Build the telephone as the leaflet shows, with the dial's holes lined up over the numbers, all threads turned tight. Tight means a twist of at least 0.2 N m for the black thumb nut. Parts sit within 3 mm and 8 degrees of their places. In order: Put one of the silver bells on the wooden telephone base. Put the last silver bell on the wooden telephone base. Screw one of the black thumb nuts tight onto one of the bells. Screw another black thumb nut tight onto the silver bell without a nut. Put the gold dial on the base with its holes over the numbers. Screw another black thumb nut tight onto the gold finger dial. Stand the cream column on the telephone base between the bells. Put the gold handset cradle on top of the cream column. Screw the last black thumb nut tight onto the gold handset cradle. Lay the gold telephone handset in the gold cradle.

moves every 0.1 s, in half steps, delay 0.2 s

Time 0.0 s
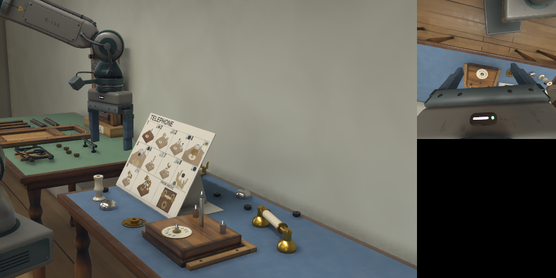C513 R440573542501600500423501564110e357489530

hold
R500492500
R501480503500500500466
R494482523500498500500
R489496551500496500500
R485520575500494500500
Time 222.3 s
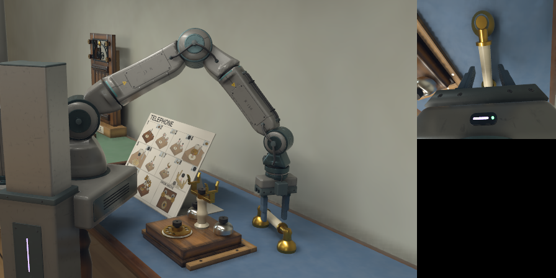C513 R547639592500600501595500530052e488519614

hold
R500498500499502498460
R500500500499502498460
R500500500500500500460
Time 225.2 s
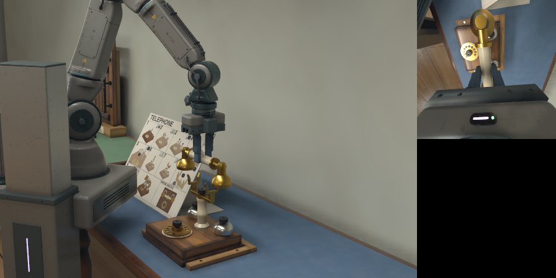C513 R496594581500600500584500555023e434476604

hold
R500498500
hold
hold
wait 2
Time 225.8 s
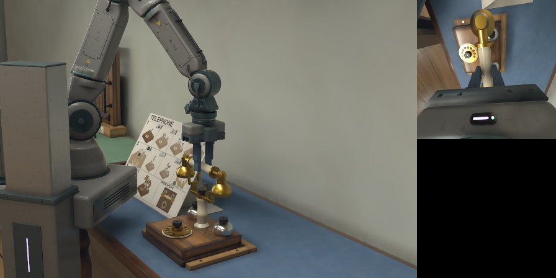C513 R496598581500600501584499555023e439477605

R500508500
R500518500
R502528499497500499500
R502532499
R500530500
R499526498
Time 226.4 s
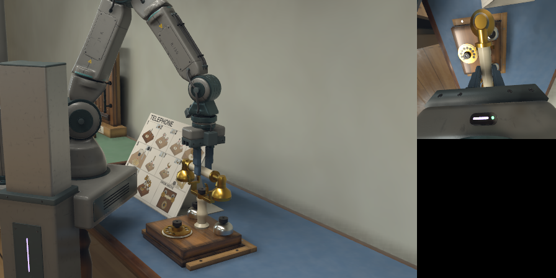C513 R496602581500600500583500555023e442478605

R499522498
R500516500
hold
R498502501
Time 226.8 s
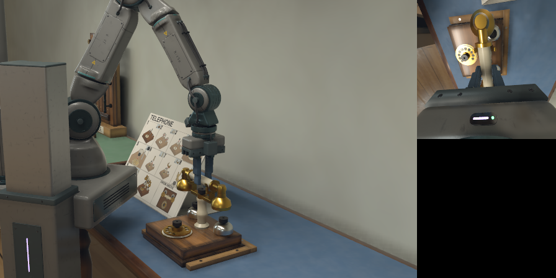C513 R496608581500600500583500555023e447481606

hold
hold
R498504501500498500519
hold
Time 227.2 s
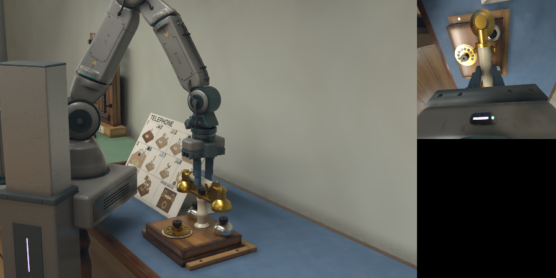C513 R496609581501600500583500555023e448481606

hold
hold
hold
hold
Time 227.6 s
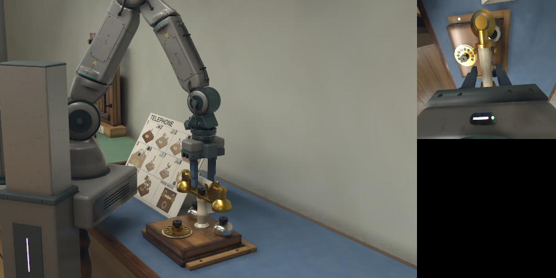C513 R496610581501600500583499556042e448481606

R500490500
R500476500
R500454500
R500434500
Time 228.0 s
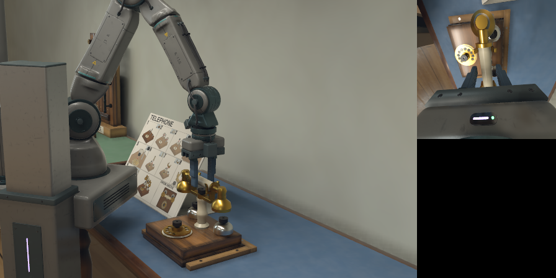C513 R496608581501600500583500556042e447481606

R497418502
R490410503
R482416504
R476430503
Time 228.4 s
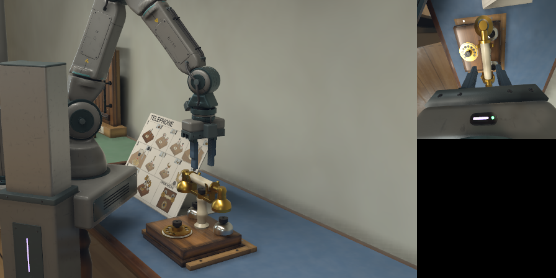C513 R495594581501600500583499556042e436476605

R480452503
R488472503
R495488503
hold
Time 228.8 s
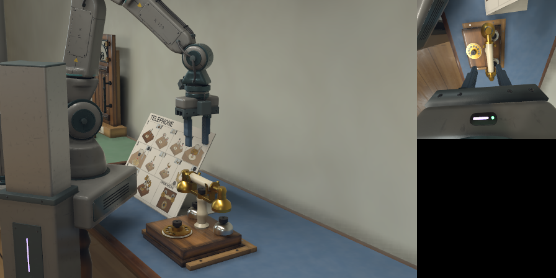C513 R491580582501600500583499556042e421473599

hold
R500500500
hold
hold
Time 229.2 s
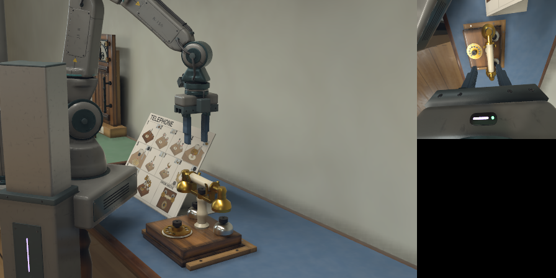C513 R491579582501600500583499556042e419472598

hold
hold
hold
hold
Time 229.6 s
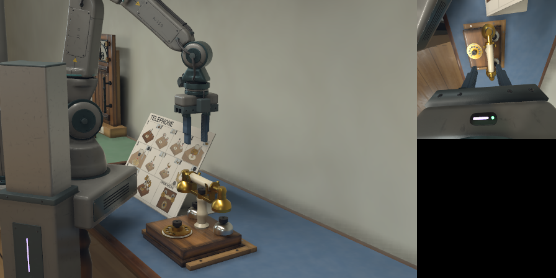C513 R491579582501600500583499556042e419472598

done
